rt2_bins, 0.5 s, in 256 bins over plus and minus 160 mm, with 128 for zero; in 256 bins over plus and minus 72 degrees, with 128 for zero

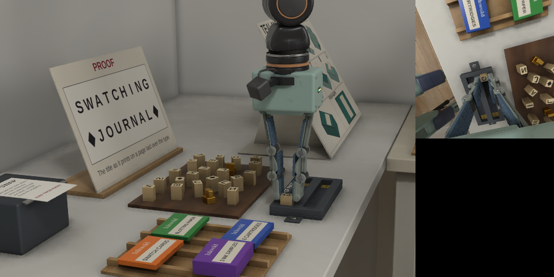R 368 198 43, 0 0 -100, 99 15 0, 17. Camera -37 1144 377, 49 -84 -24, -87 -49 -3

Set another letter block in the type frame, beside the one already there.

0 128 128 130 128 128 127 196
